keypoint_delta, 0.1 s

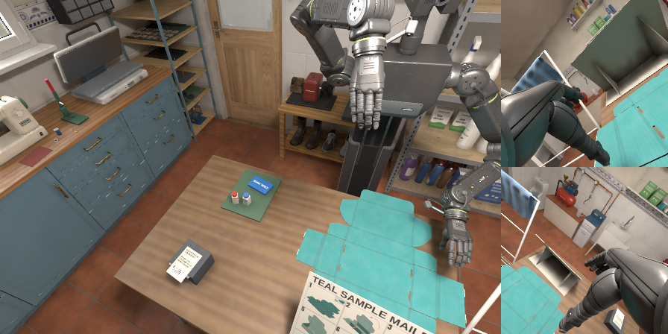R 243 352 495, 20 98 -1, -30 5 -95, 81, tips 13 -10 103, 18 89 104, 3 90 105, -11 90 102, -24 88 86. L 565 862 386, -21 81 -55, 29 59 76, 81, tips 13 10 103, 18 -89 104, 3 -90 105, -11 -90 102, -24 -88 86. Base. Camera 1832, -6 71 70, 100 9 0

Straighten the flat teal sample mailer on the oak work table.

R522540476585448501593474502t500500500 L500500500
